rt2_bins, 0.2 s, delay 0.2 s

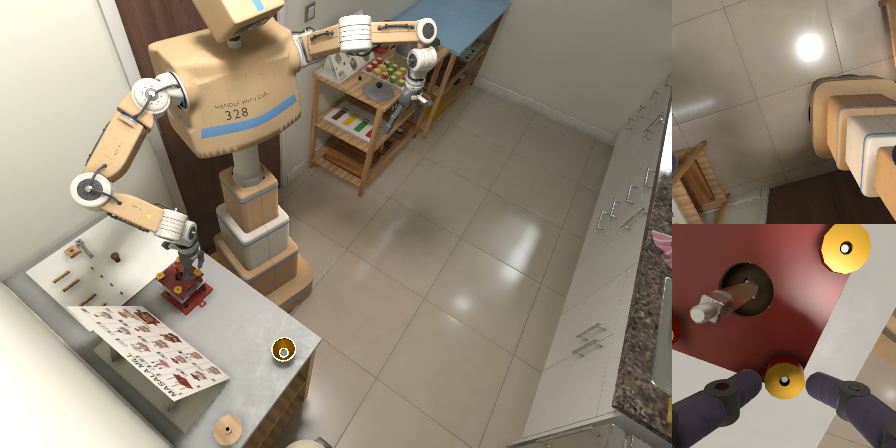R 280 -377 150, 0 0 -100, -58 81 0, 26, tips 0 -22 145, 0 21 146. L 386 414 504, 0 0 -100, 0 -100 0, 126, tips 0 75 146, 0 -74 147. Base. Camera 1000 -517 1305, -41 45 -79, 64 76 10

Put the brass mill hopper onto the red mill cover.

0 128 128 136 128 128 128 66 128 128 128 128 128 128 128 128 128 128 128 128 0 128 128 128 128 128 128 128 128 128
